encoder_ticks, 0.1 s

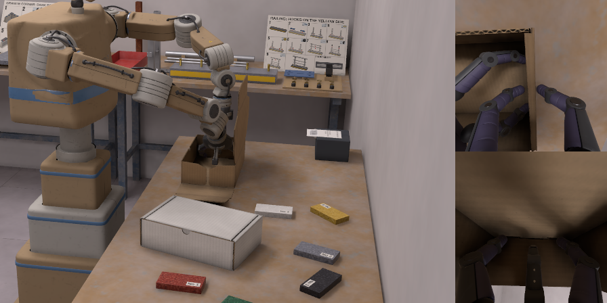R joints 81 3 -113 60 -22 23 -20, 461 73 17, 1 72 -70, -100 1 0, 86, tips 0 -50 146, 0 52 147. L joints 94 -3 -110 58 -73 13 62, 458 90 36, 0 -2 -100, 2 100 -2, 20, tips 0 18 144, 0 -19 145. Torso joints 445. Base. Camera 715 -2002 786, -10 94 -34, 99 12 3
2970,2085,758,2727,1802,2304,1816,86,0,-50,146,0,52,147,3121,2014,795,2708,1221,2193,2750,20,0,18,144,0,-19,145,445,0,0,2048

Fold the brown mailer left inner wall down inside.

2962,2077,752,2717,1801,2299,1813,83,0,-52,146,0,47,148,3198,2016,735,2765,1255,2274,2687,33,0,25,145,0,-24,146,444,0,0,2048
